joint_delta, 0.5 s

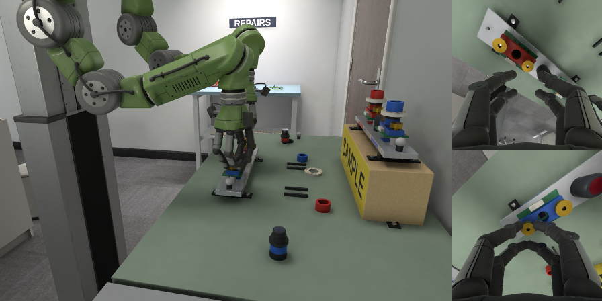R joints -12 -7 26 90 125 139 80, 448 -124 84, 2 -2 -100, 53 85 0, 14, tips 19 -12 146, 18 18 146, -18 5 143, -18 -5 142. L joints -20 -13 50 72 127 148 -90, 424 43 119, -10 -8 -99, 61 -79 0, 34, tips 18 25 146, 18 -25 146, -18 -24 146, -18 24 146. Torso joints 813. Base. Camera 589 -827 366, -22 92 -33, 97 22 -2

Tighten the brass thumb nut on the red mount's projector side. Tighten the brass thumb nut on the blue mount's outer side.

R504508496497499500521486t500519490i499470486m500483490r500518490 L500505502493497504497499t500501500i500500500m500500500 B500500500
